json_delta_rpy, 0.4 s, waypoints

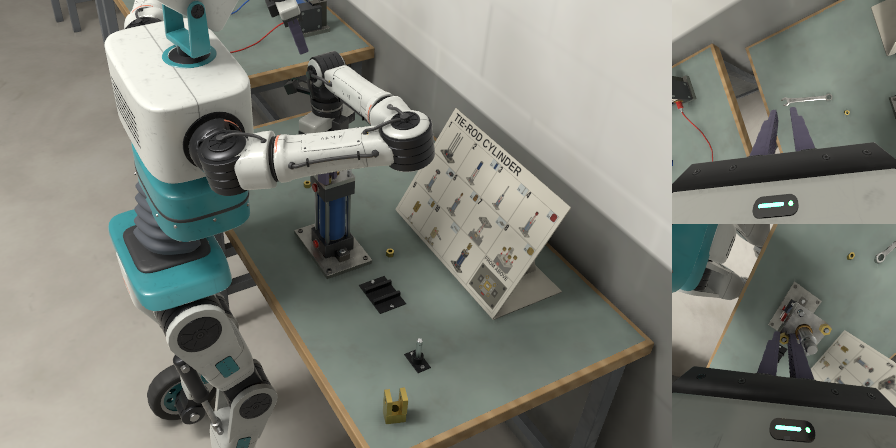R 317 -87 248, 0 0 -100, 91 41 0, 16. L 468 368 310, 33 10 -94, -18 -97 -16, 23. Base. Camera -292 -1310 1278, 35 68 -65, 89 -45 1

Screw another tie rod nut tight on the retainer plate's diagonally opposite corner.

{"right": {"position": {"x": -0.7, "y": 1.3, "z": -0.1}, "rotation": {"roll": 0.6, "pitch": 0.1, "yaw": -53.6}, "grip": 0.00}, "left": {"position": {"x": -0.1, "y": -0.2, "z": 0.0}}, "base": {"forward": -0.1, "left": 0.0, "turn_left": 0.0}}
